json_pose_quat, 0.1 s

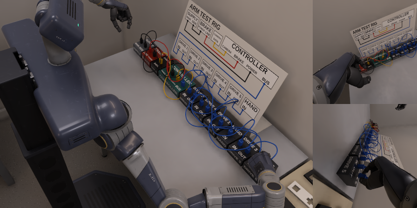R 558 -455 82, 75 9 -66, -2 99 12, 2, tips 17 35 124, 16 59 125, 7 45 62, -10 43 56, -22 42 51. L 380 280 313, 1 -34 -94, -100 -1 0, 15, tips 15 -26 124, 15 -68 125, 7 -43 74, -10 -40 66, -21 -39 59. Base. Camera -115 -774 1117, 35 57 -74, 85 -53 0
{"right": {"position": [0.558, -0.455, 0.082], "rotation": [0.408, 0.017, 0.911, 0.057], "gripper": 0.002, "thumb": [0.017, 0.035, 0.124], "index": [0.016, 0.059, 0.125], "middle": [0.007, 0.045, 0.062], "ring": [-0.010, 0.043, 0.056], "little": [-0.022, 0.042, 0.051]}, "left": {"position": [0.380, 0.280, 0.313], "rotation": [0.120, 0.700, -0.693, 0.124], "gripper": 0.015, "thumb": [0.015, -0.026, 0.124], "index": [0.015, -0.068, 0.125], "middle": [0.007, -0.043, 0.074], "ring": [-0.010, -0.040, 0.066], "little": [-0.021, -0.039, 0.059]}, "base": [0.000, 0.000, 0.000]}

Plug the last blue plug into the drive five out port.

{"right": {"rotation": [0.410, 0.008, 0.911, 0.048], "gripper": 0.000, "thumb": [0.019, 0.062, 0.112], "index": [0.021, 0.032, 0.112], "little": [-0.021, 0.041, 0.052]}, "left": {"rotation": [0.121, 0.699, -0.694, 0.124], "middle": [0.006, -0.044, 0.074], "little": [-0.021, -0.040, 0.059]}}
